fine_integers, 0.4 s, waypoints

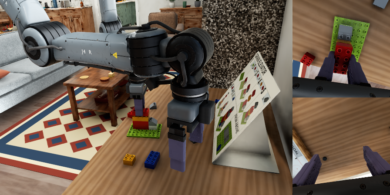R 600 -240 958, 0 0 -100, 0 100 0, 94. L 287 67 834, 0 0 -100, 35 -94 0, 30. Base. Camera 743 -628 1266, -48 78 -41, 86 50 -5
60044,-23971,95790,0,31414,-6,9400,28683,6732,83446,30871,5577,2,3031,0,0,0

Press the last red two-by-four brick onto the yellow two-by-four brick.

60051,-23977,95793,0,31414,-6,9400,28526,6839,82399,30877,5563,-7,19,6,-3,0
